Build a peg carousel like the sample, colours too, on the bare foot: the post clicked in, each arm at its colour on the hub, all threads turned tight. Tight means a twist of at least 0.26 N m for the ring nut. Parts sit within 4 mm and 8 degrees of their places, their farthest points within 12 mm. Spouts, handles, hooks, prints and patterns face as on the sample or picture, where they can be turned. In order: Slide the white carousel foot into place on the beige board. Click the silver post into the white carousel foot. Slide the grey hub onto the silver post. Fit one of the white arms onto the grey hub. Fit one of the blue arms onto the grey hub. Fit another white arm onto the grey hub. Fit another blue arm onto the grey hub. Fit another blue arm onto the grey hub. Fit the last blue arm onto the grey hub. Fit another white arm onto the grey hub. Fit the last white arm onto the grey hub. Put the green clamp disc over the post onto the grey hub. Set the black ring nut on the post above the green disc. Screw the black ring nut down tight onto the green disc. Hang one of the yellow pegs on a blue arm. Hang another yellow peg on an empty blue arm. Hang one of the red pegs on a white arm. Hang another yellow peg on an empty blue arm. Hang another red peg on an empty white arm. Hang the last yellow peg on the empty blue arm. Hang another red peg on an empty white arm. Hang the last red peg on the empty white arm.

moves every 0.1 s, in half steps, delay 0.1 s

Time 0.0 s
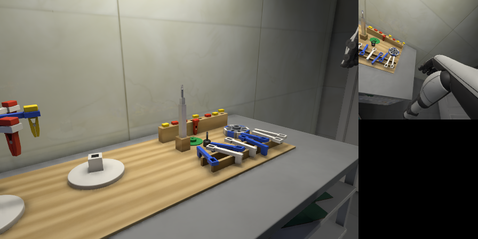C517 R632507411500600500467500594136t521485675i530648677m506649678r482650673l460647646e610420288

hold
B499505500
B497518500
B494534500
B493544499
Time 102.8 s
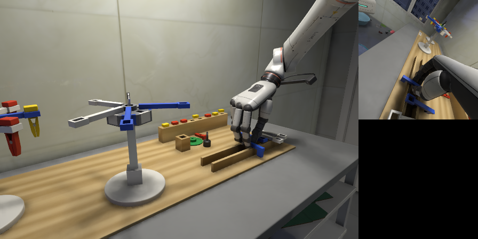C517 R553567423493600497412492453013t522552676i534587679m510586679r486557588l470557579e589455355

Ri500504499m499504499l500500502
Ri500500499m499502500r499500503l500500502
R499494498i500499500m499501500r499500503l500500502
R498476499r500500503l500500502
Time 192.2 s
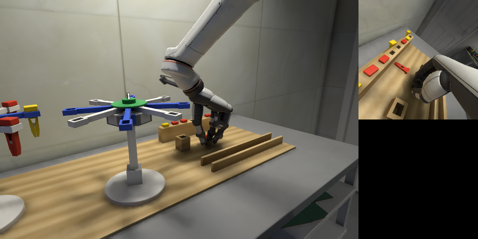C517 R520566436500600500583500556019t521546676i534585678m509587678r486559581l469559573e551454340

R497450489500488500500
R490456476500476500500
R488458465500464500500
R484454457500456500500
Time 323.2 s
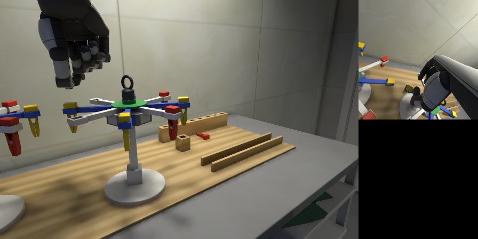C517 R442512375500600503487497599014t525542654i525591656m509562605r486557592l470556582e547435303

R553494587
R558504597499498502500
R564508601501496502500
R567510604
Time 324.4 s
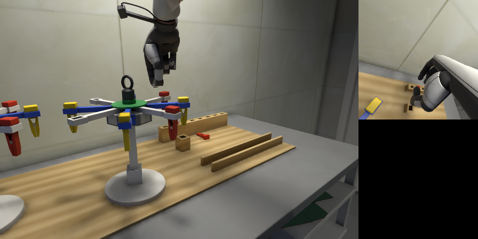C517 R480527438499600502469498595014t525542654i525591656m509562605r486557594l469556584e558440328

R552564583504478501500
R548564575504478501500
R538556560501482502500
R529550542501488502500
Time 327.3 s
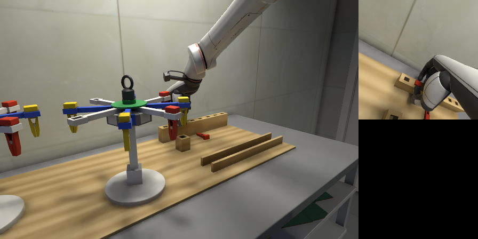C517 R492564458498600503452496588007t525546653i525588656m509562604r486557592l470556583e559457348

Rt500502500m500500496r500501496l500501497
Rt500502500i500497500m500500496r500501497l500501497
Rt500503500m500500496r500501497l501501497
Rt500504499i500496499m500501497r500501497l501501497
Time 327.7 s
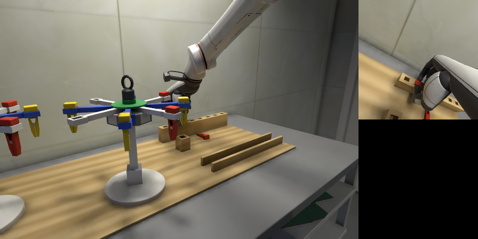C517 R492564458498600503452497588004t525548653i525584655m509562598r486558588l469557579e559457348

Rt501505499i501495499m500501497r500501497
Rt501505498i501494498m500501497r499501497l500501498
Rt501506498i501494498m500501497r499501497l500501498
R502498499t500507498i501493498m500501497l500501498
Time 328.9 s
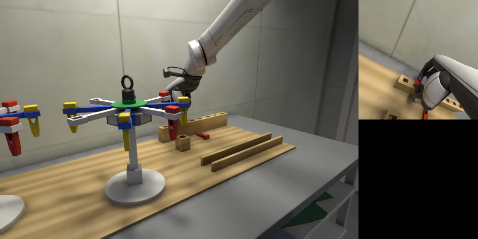C517 R492557458498600503452496588002t525550654i527583656m509563590r486561580l469559573e560453345

R500410494
R494412484
R486414462
R480416442500498500500
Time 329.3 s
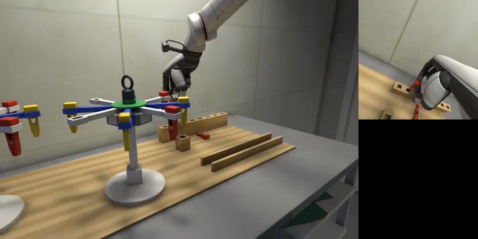C517 R491538455498600503452496588002t525550654i527583656m509563590r486561580l469559573e562446339

R474422421
R467426409498496499500
R464430404
R464430404499496498500
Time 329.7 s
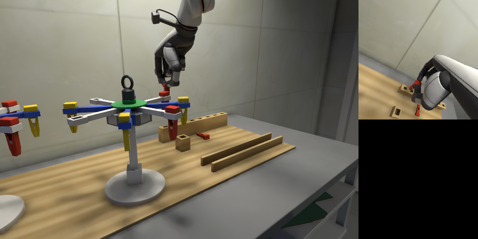C517 R484522438497600504451495587002t525550654i527583656m509563590r486561580l469559573e565435325

R463428401
R464430404498496499500
R464430404
R465430402496496499500
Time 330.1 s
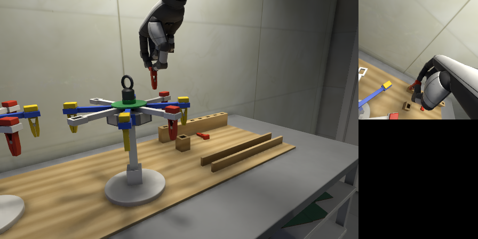C517 R476507417498600504449495586002t525550654i527583656m509563590r486561580l469559573e568428311

R463434401496494499500
R462438399498492499500
R461450394498488499500
R461458388498484499500
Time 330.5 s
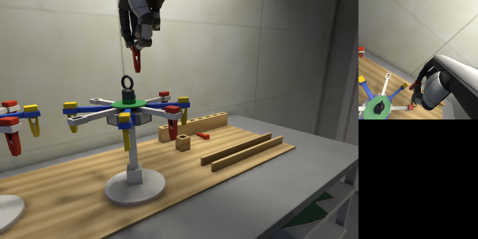C517 R468493396498600504445495583002t525550654i527583656m509563590r486561580l469559573e572424301

R459474385498480499500
R458486385498474499500
R458504385496470501500
R460512392496468501500
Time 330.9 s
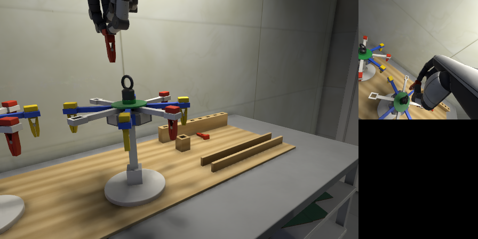C517 R459489371498600504432495573002t525550654i527583656m509563590r486561580l469559573e576422295

R466516406498470501500
R474520425498476501500
R483536451498486501500
R492550472498492501500
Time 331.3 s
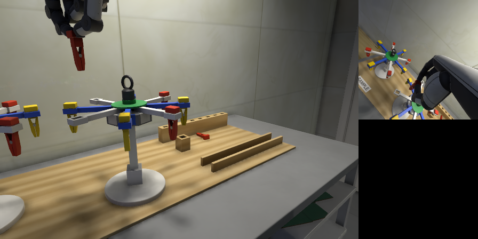C517 R452493353497600503419496559002t525550654i527583656m509563590r486561580l469559573e577422292

R498560487
R500558494
R502546499
R502530499
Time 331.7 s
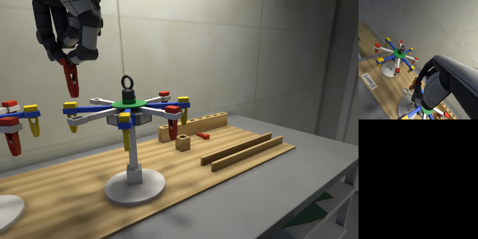C517 R451505350497600502418496557002t525550654i527583656m509563590r486561580l469559573e575422293

R502512499
R502504499t502508497m500501499r500501499l501501499
hold
hold
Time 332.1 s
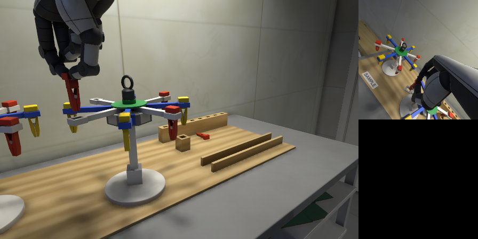C517 R451508350497600502418496557003t525550654i527583656m509564589r486561580l469559572e575422293

hold
hold
hold
R502508501502504501500
R501518502502510499500
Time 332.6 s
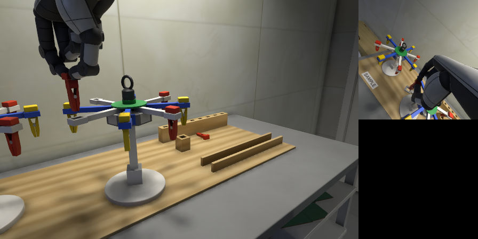C517 R451509350497600502419496558003t525550654i527583656m509564589r486562579l469560572e575422293

R502526501502510499500
R502528501
R502534501502502501500
R502540501
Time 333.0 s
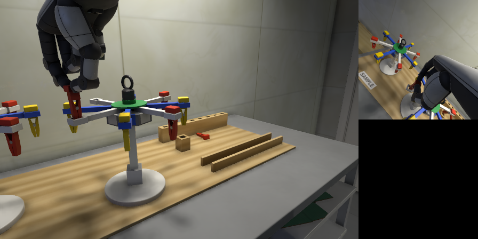C517 R450516350497600504422496562003t525550654i527583656m509564589r486562579l469560572e572423293

R502544499
R504542499
R505532497
R507520498
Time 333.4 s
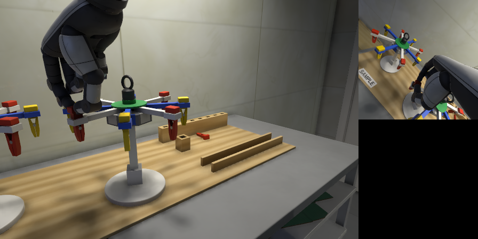C517 R451525350498600504422496562003t525550654i527583656m509564589r486562579l469560572e570424294

R505508497
hold
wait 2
Rt501504498i500496498
Rt500500501i500499500
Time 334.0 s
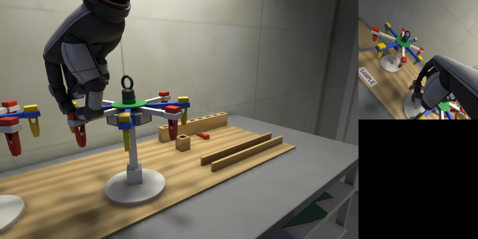C517 R451526350497600504422495562003t525549654i526583656m509564589r486562579l469560572e570424294

Rt500499500i500501500
Rt500498500i500502500
Rt500498500i500502500
Rt500497500i500503500
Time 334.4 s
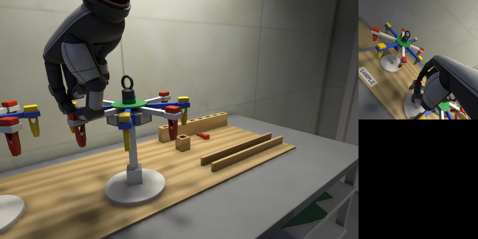C517 R451526350497600504422495562006t525547654i526585656m509564589r486562579l469560572e570424294

Rt500494500i499506500m500498506r500497504l501498504
Rt500495500i499506500m500497510r500498504l500498504
Ri499503500m500497511r500497509l501497508
Rm500500509r500499506l500499505
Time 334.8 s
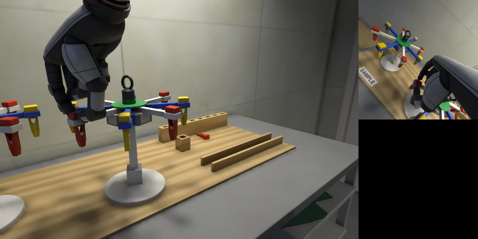C517 R451526350497600504422495562013t525542654i525592656m509561598r486559585l469557577e570424294

R502484501t499500500m500501506l500500504
R502462501m500501504r500500503l500500502
R503438503r500500503l501500502
R508420507499504502500r500500503l501500502
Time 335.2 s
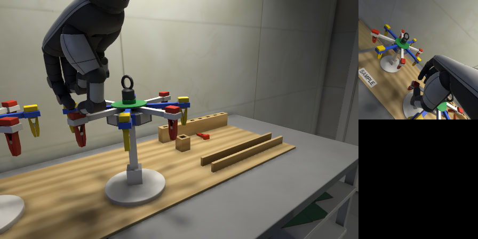C517 R451519350497600504422495562014t524542654i525591656m509562605r486558590l469557582e572423293

R518418516498508501500i499500500r500500503l501500502
R527424527498512501500r500499502l500499502
R542448542495520503500t500496500i499504500r500499502
R558472557494528505500
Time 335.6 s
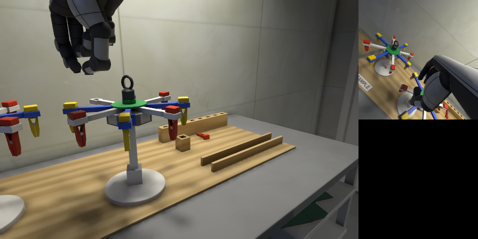C517 R457504356495600502428495570015t524541654i524592656m509562605r486557594l469556584e579422292

R572494574494534507500l501500501
R583508584493540508500
R589516587493542508500
R590520588495544509500
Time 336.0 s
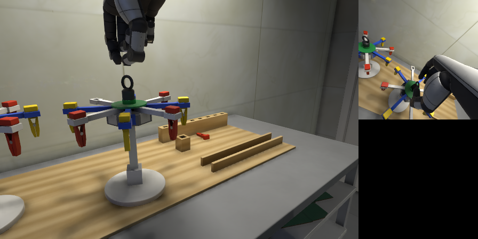C517 R473505373489599498451496587020t524538654i524595656m509562605r486557594l470556585e584421291

R590522590497544510500
R592522590499544510500
R590524590499546510500
R585532591501546511500
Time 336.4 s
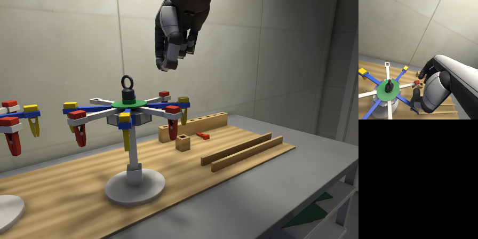C517 R492509393480598500483496598020t524538654i524595656m509562605r486557594l470556585e586421292

R577542590501548511500
R567554589503548509500
R558564591505550510500
R549574588505550512500
